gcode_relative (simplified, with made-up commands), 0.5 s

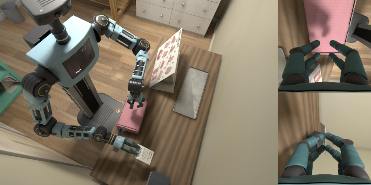R 584 -201 148, 95 18 -26, 25 5 97, 0, tips 18 -5 131, 19 8 131, -19 9 131, -19 -5 131. L 431 42 157, 0 0 -100, -97 -25 0, 22, tips 19 19 131, 19 -19 131, -19 -19 131, -19 19 131. Base. Camera 668 -311 1113, -24 40 -89, 85 53 0

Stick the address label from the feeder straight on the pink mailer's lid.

T1 G91 G1 X-86.0 Y83.2 Z-1.0 A-0.2 B-0.3 C1.5 S0.0
T2 G91 G1 X8.0 Y0.2 Z12.9 A0.0 B0.0 C0.0 S22.3
